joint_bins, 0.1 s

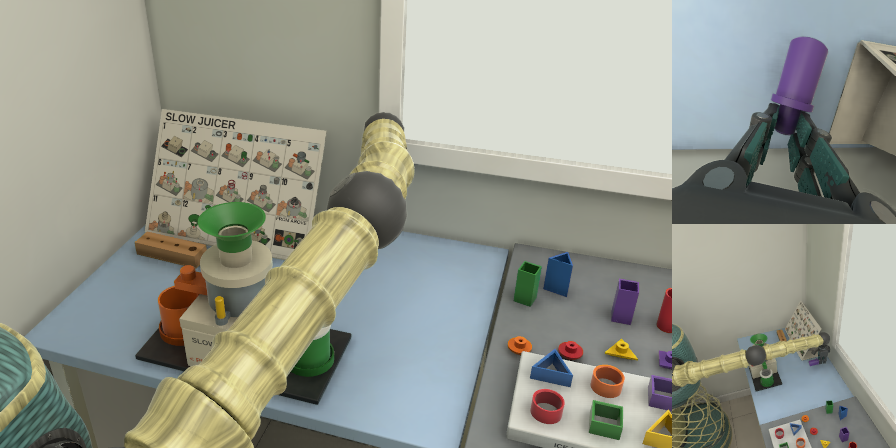R joints 107 16 44 44 -40 -69 25, 1043 -205 75, 8 15 -99, 19 97 16, 24. Torso joints 503. Base. Camera -293 -594 926, 80 28 -53, 32 -95 -1

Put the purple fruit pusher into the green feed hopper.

131 131 129 136 125 134 118 37 128 128 128 128
